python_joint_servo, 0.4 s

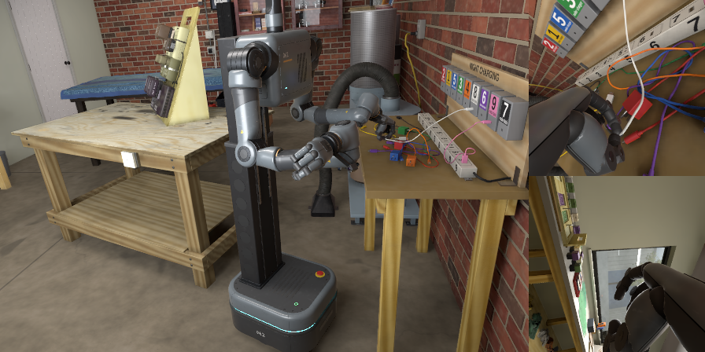R joints 2 13 0 99 -73 -105 33, 385 -487 1055, -59 -65 -49, 45 -76 47, 16, tips 17 24 107, 26 69 109, 6 44 75, -13 40 67. L joints -19 13 -21 120 -38 -101 75, 366 325 903, -10 15 -98, -40 -91 -10, 0, tips 17 -39 107, 24 -48 108, 6 -45 64, -14 -43 56. Torso joints 756. Base. Camera 843 -1241 1438, -54 75 -39, 83 56 -8
right.servo_j([0.038, 0.225, -0.001, 1.725, -1.282, -1.835, 0.571])
right.gripper.move(0.016)
right.move_thumb(0.017, 0.024, 0.107)
right.move_index(0.026, 0.069, 0.109)
right.move_middle(0.006, 0.044, 0.075)
right.move_ring(-0.013, 0.040, 0.067)
left.servo_j([-0.326, 0.223, -0.370, 2.100, -0.671, -1.755, 1.316])
left.gripper.move(0.000)
left.move_thumb(0.017, -0.039, 0.107)
left.move_index(0.024, -0.048, 0.108)
left.move_middle(0.006, -0.045, 0.064)
left.move_ring(-0.014, -0.043, 0.056)
torso.move(0.756)
base.move(0.000, 0.000, 0.000)

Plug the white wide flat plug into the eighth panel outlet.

left.servo_j([-0.289, 0.200, -0.393, 2.053, -0.687, -1.763, 1.334])
left.move_thumb(0.019, -0.047, 0.103)
left.move_index(0.024, -0.040, 0.103)
left.move_ring(-0.013, -0.043, 0.056)
